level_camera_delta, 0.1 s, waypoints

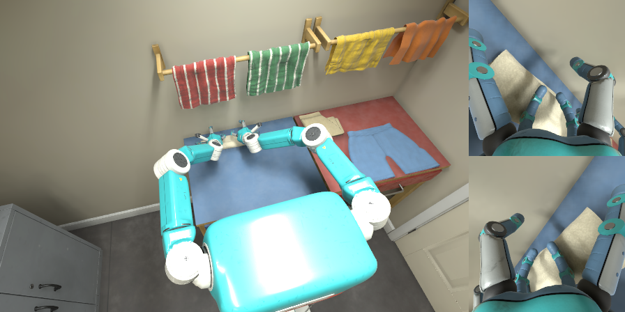R -19 1023 838, -31 55 78, -9 80 -60, 48, tips 0 -52 124, 98 0 107, 0 9 122, -32 0 123. L -151 1023 806, -9 57 81, -24 -80 54, 49, tips 0 53 124, 97 0 107, 0 -9 122, -31 0 123. Base. Camera 1868, -4 83 56, 100 5 0

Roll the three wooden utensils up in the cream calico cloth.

R499501504500500500503t500501500i500500500m500503501r500500500 L500502503498500500509t500500500i500500500m500491503r500500500 B500500500
